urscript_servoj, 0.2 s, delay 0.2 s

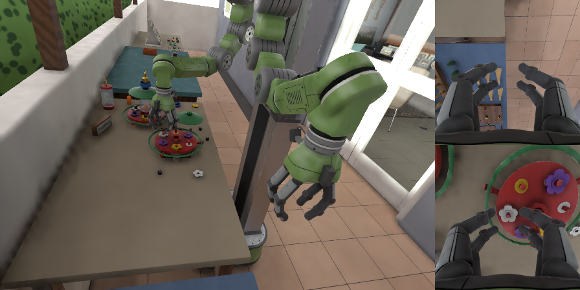R joints -37 -16 52 60 140 118 33, 391 38 94, 0 0 -100, -82 58 0, 40, tips 19 -27 146, 18 28 146, -18 28 146, -18 -26 146. L joints 83 1 62 53 70 -159 -16, 134 655 269, 0 0 -100, -100 3 0, 36, tips 18 26 146, 18 -26 146, -18 -26 146, -18 26 146. Torso joints 842. Base. Camera 390 944 611, -22 -81 -54, -97 18 13
servoj([-0.6466, -0.2858, 0.9107, 1.0469, 2.4511, 2.0531, 0.5722]) # right
rq_move(175) # right
set_thumb([0.019, -0.027, 0.146]) # right
set_index([0.018, 0.028, 0.146]) # right
set_middle([-0.018, 0.028, 0.146]) # right
set_ring([-0.018, -0.026, 0.146]) # right
servoj([1.4556, 0.0201, 1.0852, 0.9321, 1.2147, -2.7743, -0.2720]) # left
rq_move(183) # left
set_thumb([0.018, 0.026, 0.146]) # left
set_index([0.018, -0.026, 0.146]) # left
set_middle([-0.018, -0.026, 0.146]) # left
set_ring([-0.018, 0.026, 0.146]) # left
set_torso([0.842])
set_base([0.000, 0.000, 0.0000])

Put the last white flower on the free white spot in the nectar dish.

servoj([-0.7525, -0.3156, 1.0376, 1.0532, 2.3572, 2.2128, 0.4354]) # right
rq_move(173) # right
set_thumb([0.018, -0.029, 0.147]) # right
set_index([0.018, 0.028, 0.147]) # right
set_middle([-0.018, 0.028, 0.147]) # right
set_ring([-0.018, -0.028, 0.147]) # right
servoj([1.4559, 0.0221, 1.0828, 0.9322, 1.2139, -2.7733, -0.2731]) # left
rq_move(182) # left
set_index([0.018, -0.026, 0.147]) # left
set_middle([-0.018, -0.026, 0.147]) # left
set_ring([-0.018, 0.026, 0.147]) # left
set_base([0.000, 0.000, -0.0001])
